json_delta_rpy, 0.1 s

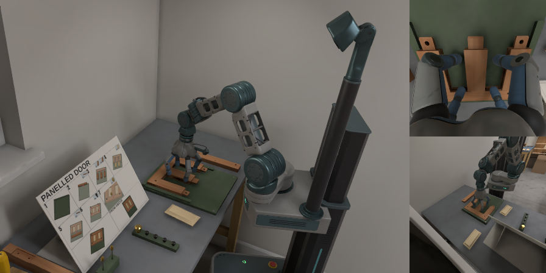R 446 -100 856, 5 2 -100, 91 41 5, 94, tips 0 -58 157, 56 0 157, 0 55 157, -57 0 157. Base. Camera 373 1263 1850, -1 -86 -51, -99 -5 10

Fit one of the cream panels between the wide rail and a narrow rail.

{"arm": {"position": {"x": 21.7, "y": 0.8, "z": 7.1}, "rotation": {"roll": -0.7, "pitch": -3.7, "yaw": 0.0}, "grip": 0.62}}
